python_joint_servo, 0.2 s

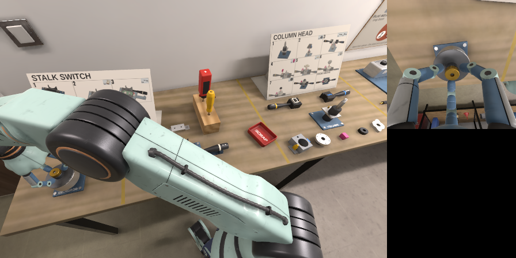R joints -44 45 56 -7 72 -168, 457 439 944, 0 0 -100, -83 -55 0, 37, tips 0 -26 146, 23 13 147, -23 13 147. Torso joints 228. Base. Head -33 54. Camera 36 170 1466, 49 -32 -81, -55 -84 0
arm.servo_j([-0.759, 0.792, 0.976, -0.126, 1.254, -2.937])
arm.gripper.move(0.037)
arm.move_thumb(0.000, -0.026, 0.146)
arm.move_index(0.023, 0.013, 0.147)
arm.move_middle(-0.023, 0.013, 0.147)
torso.move(0.228)
base.move(0.000, 0.000, 0.000)
head.move(-0.577, 0.943)

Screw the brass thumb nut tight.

arm.servo_j([-0.759, 0.792, 0.977, -0.126, 1.253, -2.934])
arm.gripper.move(0.031)
arm.move_thumb(0.000, -0.022, 0.147)
arm.move_index(0.018, 0.010, 0.147)
arm.move_middle(-0.018, 0.010, 0.147)
head.move(-0.575, 0.943)
